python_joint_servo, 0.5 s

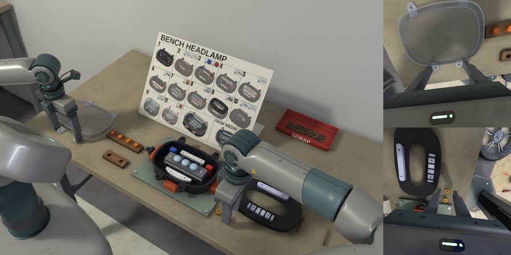R joints 108 44 -99 131 -78 84 -10, 446 -179 36, 0 0 -100, -99 -11 0, 38. L joints 127 87 -119 137 98 -94 55, 365 431 14, 0 -1 -100, 10 -99 1, 98. Torso joints 560. Camera -15 -396 840, 57 44 -70, 63 -78 2
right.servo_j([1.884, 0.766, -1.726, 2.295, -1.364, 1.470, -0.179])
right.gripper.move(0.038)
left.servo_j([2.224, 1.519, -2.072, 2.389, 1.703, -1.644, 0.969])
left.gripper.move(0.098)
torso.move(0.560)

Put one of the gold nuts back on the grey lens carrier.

right.servo_j([1.843, 0.762, -1.746, 2.305, -1.418, 1.451, -0.155])
right.gripper.move(0.026)
left.servo_j([2.225, 1.520, -2.071, 2.391, 1.701, -1.644, 0.969])
left.gripper.move(0.087)
